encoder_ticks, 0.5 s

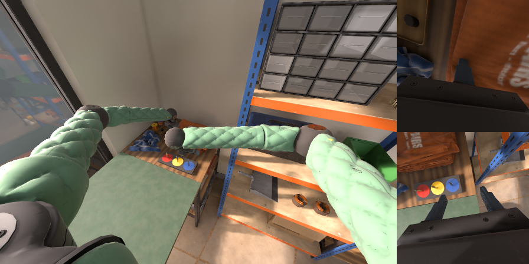R joints 79 3 -98 107 -131 98 107, 622 243 269, 50 -9 -86, -6 -100 7, 76. L joints 76 47 -103 65 -101 59 20, 935 532 81, 15 13 -98, -6 -99 -14, 0. Torso joints 865. Base. Head 19 39. Camera 148 34 834, 73 25 -64, 33 -95 0
2944,2080,936,3261,554,3167,3264,76,2910,2580,877,2783,899,2717,2279,0,865,0,0,2048,2264,2491

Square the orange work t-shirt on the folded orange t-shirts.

2944,2080,936,3261,554,3167,3264,76,2908,2584,877,2782,898,2715,2274,0,864,0,0,2048,2264,2491
